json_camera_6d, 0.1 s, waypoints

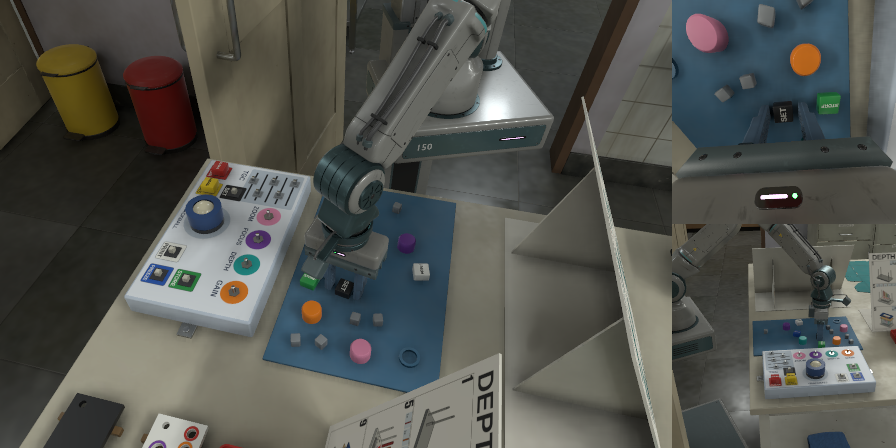R 13 97 771, -2 68 73, -91 -31 27, 37. Camera 645, 1 -68 -73
{"arm": {"position": [0.013, 0.097, 0.771], "rotation": [-0.406, 0.666, -0.625, -0.914, -0.308, 0.265], "gripper": 0.037}}

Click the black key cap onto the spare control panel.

{"arm": {"position": [0.013, 0.097, 0.771], "rotation": [-0.413, 0.660, -0.628, -0.911, -0.303, 0.280], "gripper": 0.000}}
